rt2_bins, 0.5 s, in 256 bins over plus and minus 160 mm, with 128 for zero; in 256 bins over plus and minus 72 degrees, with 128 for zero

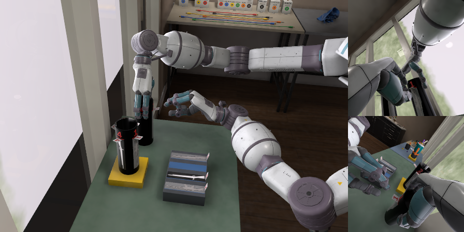R 856 -385 164, -2 -1 -100, 39 92 -1, 66, tips 22 14 154, 30 99 154, 5 101 155. L 762 -352 171, 88 -29 -37, -40 -4 -92, 12, tips 21 -36 153, 23 -81 155, 9 -54 92. Camera 1044 611 846, -24 -78 -58, -96 27 4

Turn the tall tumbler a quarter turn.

0 130 129 128 128 128 90 145 128 128 128 128 128 128 128 128 128 98 142 137 149 174 91 229 128 128 128 128 128 128 128 128 128
